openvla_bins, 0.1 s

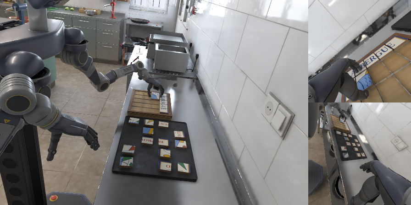R -235 134 649, -13 88 45, 75 -21 63, 96, tips 15 -12 123, 21 106 124, 4 106 125, -13 107 122, -28 104 102. L 9 -51 1596, 3 89 45, -100 2 4, 61, tips 16 -8 124, 24 -84 126, 6 -84 125, -10 -43 56, -22 -42 51. Base. Camera 715, 12 -88 -45

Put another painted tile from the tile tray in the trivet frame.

128 128 128 128 128 128 255 128 128 128 128 128 128 128 128 128 128 128 128 128 128 128 128 127 120 128 127 130 192 128 128 128 128 128 128 128 128 128 128 127 131 128 129 128 128 128 128
